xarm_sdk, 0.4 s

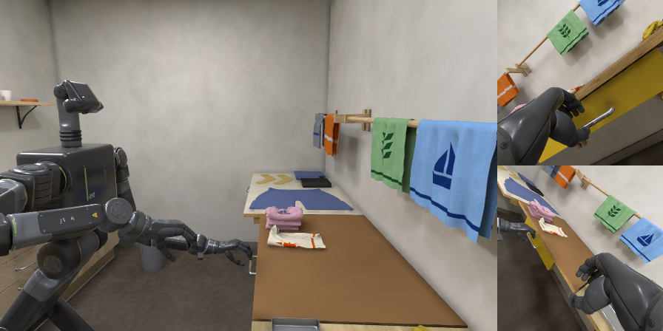R 416 -207 1002, 28 20 -94, 78 53 34, 36, tips 15 22 124, 21 73 125, 4 72 125, -13 72 122, -28 75 109. L 571 230 750, 71 -1 -70, -70 1 -71, 29, tips 15 -25 124, 21 -70 125, 4 -70 125, -12 -70 122, -28 -73 110. Base. Camera 650 -983 1390, -5 98 -18, 100 5 -1
right.set_servo_cartesian([415.8, -206.7, 1001.6, 159.9, -0.3, 124.2])
right.set_gripper_position(318)
right.move_thumb(14.9, 21.6, 124.1)
right.move_index(21.2, 72.7, 125.4)
right.move_middle(3.8, 72.4, 125.4)
right.move_ring(-12.7, 72.4, 121.8)
right.move_little(-27.8, 74.7, 109.3)
left.set_servo_cartesian([571.4, 229.7, 749.6, -134.7, -0.1, -90.9])
left.set_gripper_position(260)
left.move_thumb(15.2, -25.5, 124.1)
left.move_index(20.9, -69.6, 125.2)
left.move_middle(3.6, -70.2, 125.2)
left.move_ring(-12.3, -70.3, 121.6)
left.move_little(-28.0, -73.1, 109.6)
base.move(0.0, 0.0, 0.0)

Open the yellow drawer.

right.set_servo_cartesian([415.9, -206.8, 1001.5, 159.9, -0.3, 124.2])
right.set_gripper_position(319)
right.move_thumb(15.0, 21.4, 124.1)
right.move_index(21.1, 72.8, 125.4)
right.move_ring(-12.7, 72.5, 121.8)
right.move_little(-27.8, 74.9, 109.3)
left.set_servo_cartesian([590.1, 229.5, 729.4, -134.8, 0.0, -90.9])
left.set_gripper_position(272)
left.move_thumb(15.2, -24.1, 124.1)
left.move_index(20.9, -69.2, 125.2)
left.move_middle(3.6, -70.1, 125.2)
left.move_ring(-12.4, -70.1, 121.6)
left.move_little(-27.9, -71.9, 109.6)
base.move(-0.1, 0.0, 0.0)
